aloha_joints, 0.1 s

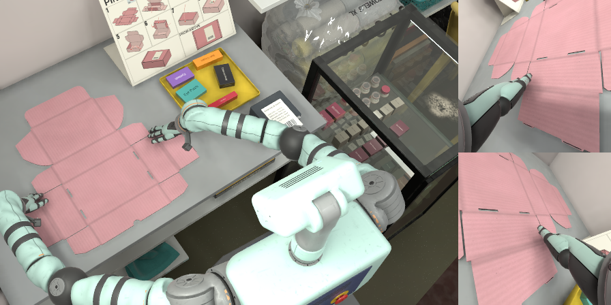R joints 64 11 -51 52 68 -70 29, 579 11 857, -14 -10 -98, 80 58 -17, 23, tips 46 87 62, 23 119 84, 4 127 88. L joints 46 54 -29 46 101 -81 -21, 540 479 868, -24 15 -96, -81 51 28, 24, tips 47 -87 63, 23 -121 81, 6 -125 90. Torso joints 300. Base. Camera -184 380 2340, 39 -30 -87, -50 -86 7
[0.794, 0.938, -0.508, 0.811, 1.757, -1.413, -0.369, 0.29, 0.047, -0.087, 0.063, 0.023, -0.121, 0.081, 0.006, -0.125, 0.090, 1.113, 0.199, -0.896, 0.900, 1.184, -1.224, 0.512, 0.28, 0.046, 0.087, 0.062, 0.023, 0.119, 0.084, 0.004, 0.127, 0.088, 0.300, 0.000, 0.000, 0.000]

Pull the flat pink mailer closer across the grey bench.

[0.811, 0.925, -0.520, 0.782, 1.752, -1.428, -0.371, 0.32, 0.047, -0.087, 0.063, 0.023, -0.121, 0.081, 0.004, -0.130, 0.084, 1.122, 0.187, -0.895, 0.871, 1.199, -1.231, 0.494, 0.29, 0.047, 0.088, 0.063, 0.023, 0.121, 0.081, 0.006, 0.130, 0.085, 0.300, 0.000, 0.000, 0.000]
